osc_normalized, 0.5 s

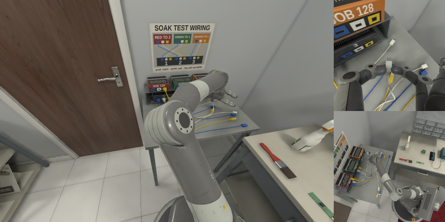R 760 63 98, 62 -19 -76, -19 -98 9, 10, tips 0 -19 157, 30 126 155, 0 14 160, -30 127 154. Base. Head 17 41. Camera 37 207 559, 71 20 -67, 28 -96 1

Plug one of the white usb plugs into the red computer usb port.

[-0.500, 0.339, 0.206, 0.016, 0.008, 0.332, 1.00, 0.000, 0.000, 0.000, 0.000, 0.000, 0.000, 0.000, 0.000, 0.000, 0.000, 0.000, 0.000, 0.000, 0.000, 0.000, 0.000, 0.000]
